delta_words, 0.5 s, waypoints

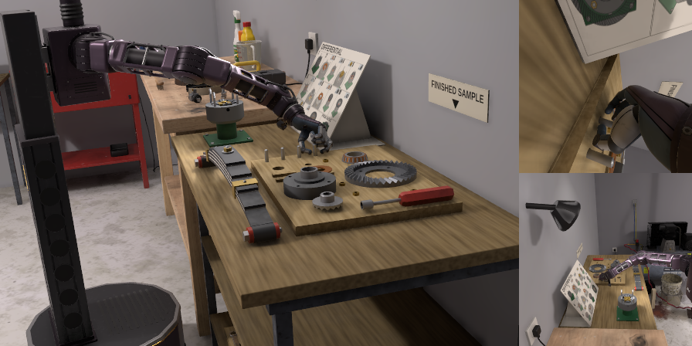R 119 487 1648, -2 74 -67, 100 0 -3, 11, tips 14 22 91, 15 57 92, 5 36 62, -8 34 56, -18 33 50. Base. Camera 514, -2 31 95, 100 7 0

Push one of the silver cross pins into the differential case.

R left 1 down 1 close 8t500505500i500495500m500500500r500500499l500500500 B500500500
